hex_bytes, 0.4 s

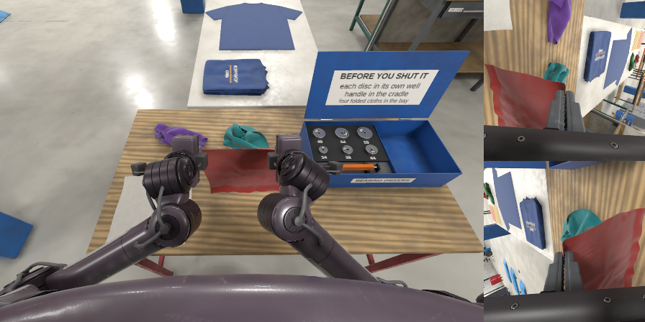R 99 472 350, -5 64 77, 4 77 -64, 2. L -119 473 349, 4 64 76, 3 -76 64, 1. Base. Head 0 56. Camera 750, 0 83 56, 100 0 0

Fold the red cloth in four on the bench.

7F78067E0800800800F6F7FD7F17ED800800800FF4800800800800800
